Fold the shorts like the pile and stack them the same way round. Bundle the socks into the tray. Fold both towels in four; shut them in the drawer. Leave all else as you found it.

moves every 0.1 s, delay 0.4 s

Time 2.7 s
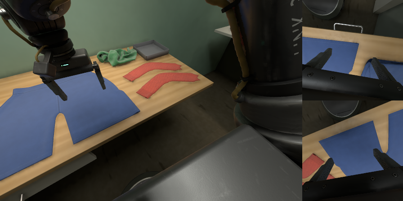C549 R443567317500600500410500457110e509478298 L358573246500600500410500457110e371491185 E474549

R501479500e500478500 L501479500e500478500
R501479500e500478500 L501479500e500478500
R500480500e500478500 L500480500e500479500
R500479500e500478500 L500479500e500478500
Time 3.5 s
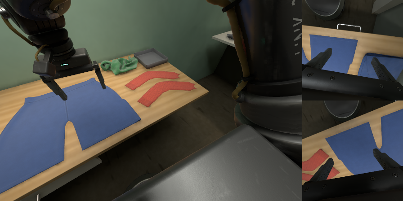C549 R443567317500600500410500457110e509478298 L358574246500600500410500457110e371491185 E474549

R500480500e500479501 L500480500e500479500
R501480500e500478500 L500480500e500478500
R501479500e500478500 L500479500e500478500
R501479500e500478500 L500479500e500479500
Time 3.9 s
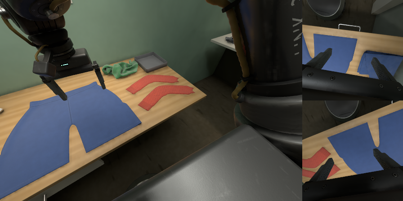C549 R443567317500600500410500457110e509479298 L358574246500600500410500457110e371491185 E474549

R500480500e500479501 L500480500e499479500
R500483500e499479501 L500483500e498480500
R500487500e498482502 L501487500e497483500
R500493500e499488502 L501492500e498489500
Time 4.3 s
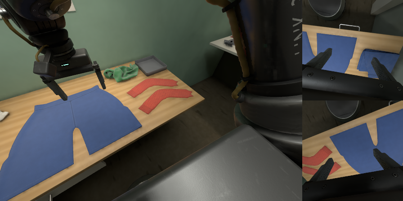C549 R443567317500600500410500457110e509478298 L358574246500600500410500457110e371491185 E474549

R500498500
L500500500
hold
L500500500
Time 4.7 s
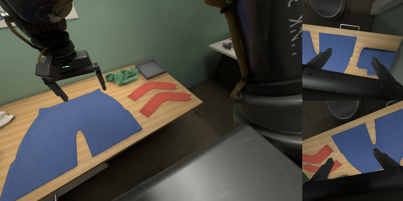C549 R443569317500600500410500457110e508479299 L358576246500600500410500457110e370492185 E474549

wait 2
E512500
E537502
E572503
E605505
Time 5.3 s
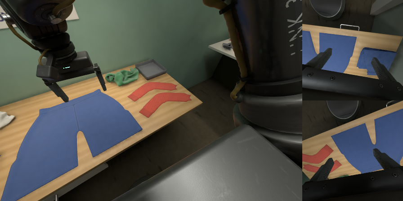C549 R443569317500600500410500457110e508479299 L358576246500600500410500457110e370492185 E474549

E630506
E642507
E640507
E623507
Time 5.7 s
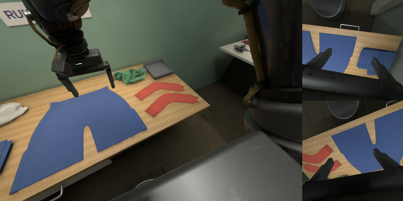C549 R459569325500600500404500473110e520479296 L363575269500600500404500473110e364492207 E484549

E593505
E556503
hold
hold
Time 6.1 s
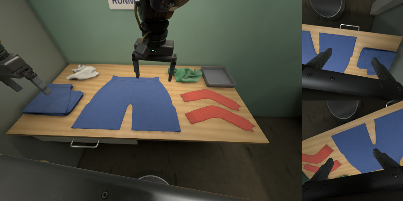C551 R516569332500600500404500529110e551478275 L404575337500600500404500529110e372491284 E517551

hold
hold
hold
hold
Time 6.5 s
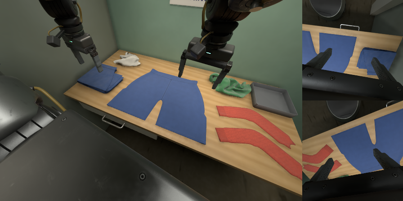C552 R540568325500600500415500552110e560478260 L434575357500600500415500552110e389491314 E531552

B500500498
B500500488
B500500471
L502501500 B500500453
R504501499 L504500500 B500500441
L504500500 B500500434
